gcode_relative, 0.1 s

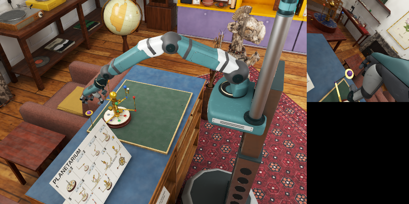R 763 219 285, 0 0 -100, 96 28 0, 36, tips 15 11 111, 15 82 112, 6 43 74. Base. Camera 12 1090 1241, 30 -69 -66, -93 -37 -4

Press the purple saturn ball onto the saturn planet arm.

M2
